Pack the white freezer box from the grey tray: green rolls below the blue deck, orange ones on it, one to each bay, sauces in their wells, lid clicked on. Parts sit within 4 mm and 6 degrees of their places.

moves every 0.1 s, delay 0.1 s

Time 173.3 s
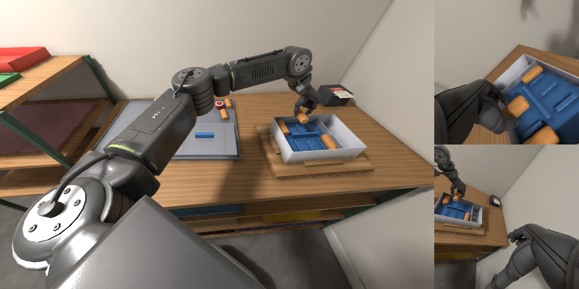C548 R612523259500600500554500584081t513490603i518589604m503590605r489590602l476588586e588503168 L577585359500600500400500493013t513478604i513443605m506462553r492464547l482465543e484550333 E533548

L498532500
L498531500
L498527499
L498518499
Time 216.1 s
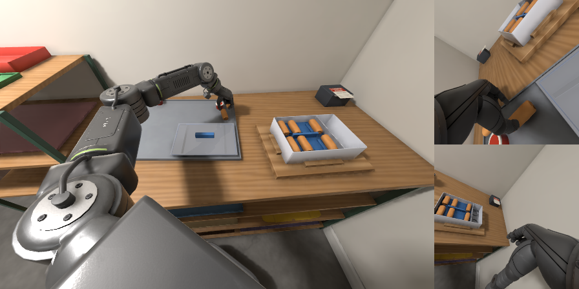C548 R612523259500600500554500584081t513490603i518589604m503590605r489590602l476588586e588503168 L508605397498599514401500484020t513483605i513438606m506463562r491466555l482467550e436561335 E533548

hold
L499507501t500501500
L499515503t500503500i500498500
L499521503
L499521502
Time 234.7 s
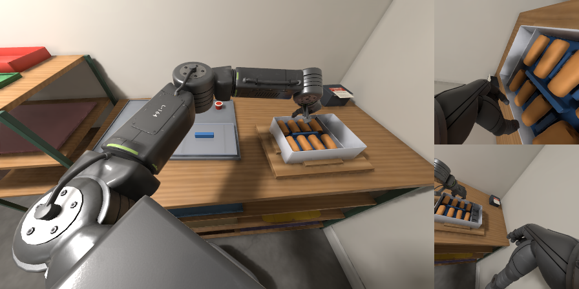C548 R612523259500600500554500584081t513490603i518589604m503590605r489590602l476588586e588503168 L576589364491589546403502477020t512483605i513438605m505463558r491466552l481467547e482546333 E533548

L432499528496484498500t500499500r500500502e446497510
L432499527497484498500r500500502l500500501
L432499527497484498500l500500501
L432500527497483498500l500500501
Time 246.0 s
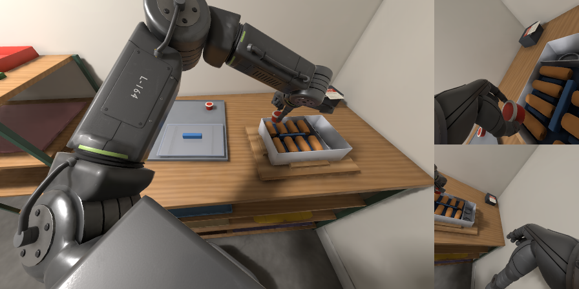C548 R613523259500600500554500584081t513490603i518589604m503590605r489590602l476588586e589503169 L555583356486598516473512405023t513486604i513437605m505463553r492465548l482466543e483517323 E533548

B539450500
B537452500
B534457500
B529463500
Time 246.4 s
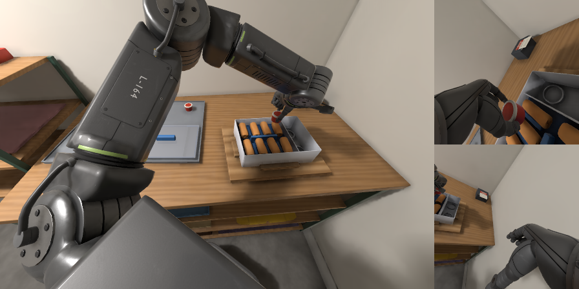C548 R612523259499600500554500584081t513490603i518589604m503590605r489590602l476588586e587503168 L554584356486598516473512405023t513486604i513437605m505463553r492465548l482466543e481517323 E533548

B522471500
Lt502488498r500499499l500499499 B514481500
B507492500
hold
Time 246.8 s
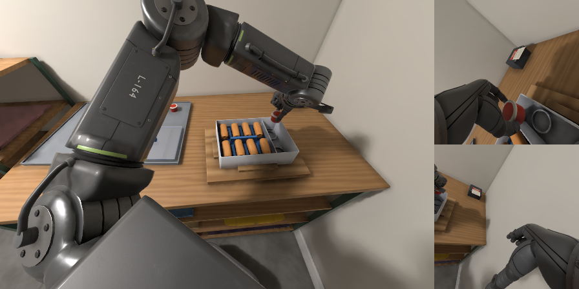C548 R612524259499600500554501584081t513490603i518589604m503590605r489590602l476588586e586502168 L553584356486598516473512404023t513486604i513438605m505463553r492465547l482465543e480517323 E533548

hold
hold
hold
hold
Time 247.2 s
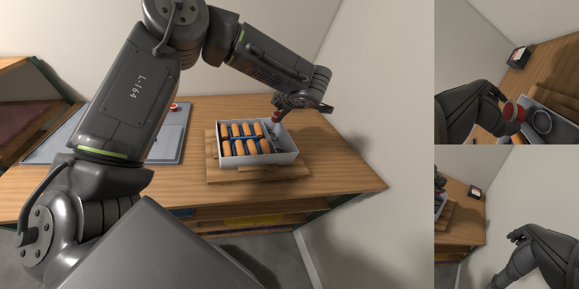C548 R612523259500600500554500584081t513490603i518589604m503590605r489590602l476588586e589503168 L554583356486598516473512405023t514486604i513438605m505463553r492465547l482465542e482517323 E533548

hold
hold
L498507500
L499515501
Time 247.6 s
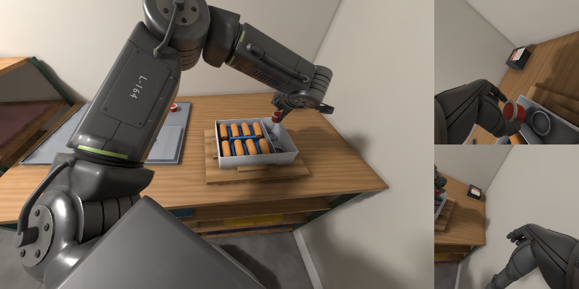C548 R612523259500600500554500584081t513490603i518589604m503590605r489590602l476588586e588503168 L554583356486598516473512405023t514486604i513438605m505463553r492465547l482465542e482517323 E533548

L499523502
L499528502t499488498r499499500
L498532501
L498535500e510516504
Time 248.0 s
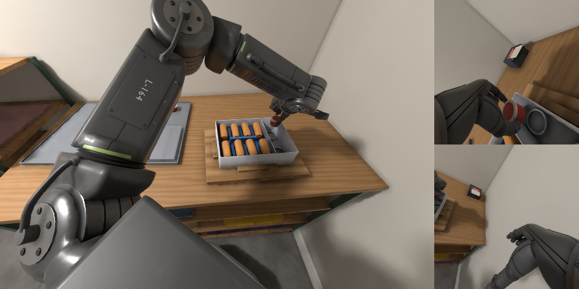C548 R612523259500600500554500584081t513490603i518589604m503590605r489590602l476588586e588503168 L554590357486598516473512405023t514486604i513438605m505463553r492464547l482465542e483520325 E533548

L498535500e510517504
L499533499e507520506
L499525499e503522508
L499517499e500519508
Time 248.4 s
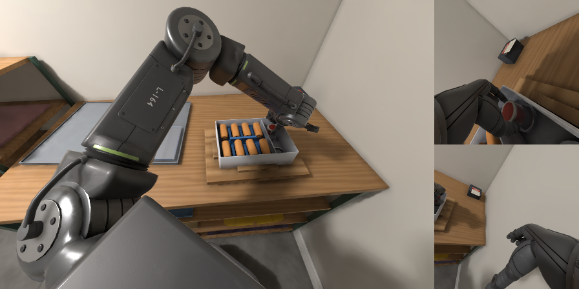C548 R612523259500600500554500584081t513490603i518589604m503590605r489590602l476588586e588503168 L554602357486598516473512405023t513486604i513438605m505463553r491464547l482465542e486526326 E533548

L498509500
hold
hold
hold
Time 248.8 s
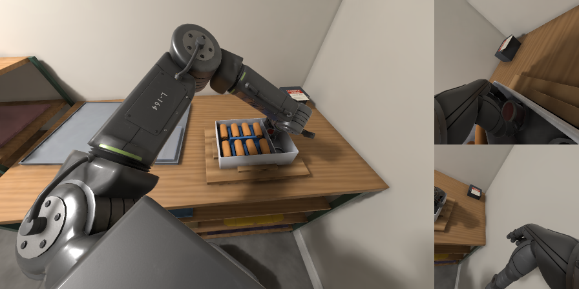C548 R612523259500600500554500584081t513490603i518589604m503590605r489590602l476588586e588503168 L554606357486598516473512404023t513486604i513438605m505463553r491464547l482465542e486531328 E533548

Lt501491499i501510498
L499500500t500497500i500503500
Lt500501500i500499500
Lt500501500
Lt500501500i500498500
Lt500502500i500498500
Lt500503500i500497500
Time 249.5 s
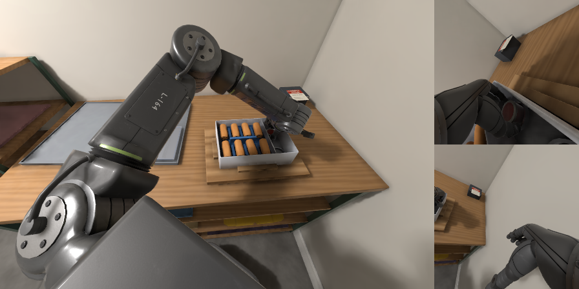C548 R612523259500600500554500584081t513490603i518589604m503590605r489590602l476588586e588503168 L554606357486598516473512405026t513488605i512435605m505463553r491464547l482465542e486531328 E533548

Li500497500m500500502r500501501l500501501
Lt500501500m500500505l501502502
Lr500502505l500501503
L499497499m500500505r500501503l501502504
